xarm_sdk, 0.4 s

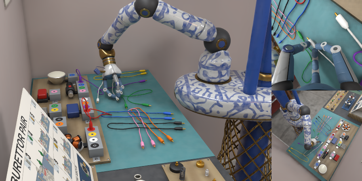R 491 19 837, -25 55 -80, 32 -73 -60, 13, tips 0 -28 147, 10 -2 142, -5 -3 139. Base. Camera 351 1390 1476, 4 -91 -41, -100 -4 1
arm.set_servo_cartesian([491.0, 18.7, 837.1, -143.1, 0.5, 23.8])
arm.set_gripper_position(81)
arm.move_thumb(0.0, -28.4, 146.8)
arm.move_index(9.7, -1.8, 142.1)
arm.move_middle(-5.2, -2.9, 139.2)
base.move(0.0, 0.0, 0.0)

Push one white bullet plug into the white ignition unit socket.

arm.set_servo_cartesian([490.5, 18.9, 837.7, -143.1, 0.7, 23.7])
arm.set_gripper_position(104)
arm.move_thumb(0.0, -23.4, 146.8)
arm.move_index(13.6, 8.1, 147.1)
arm.move_middle(-12.8, 7.5, 146.7)
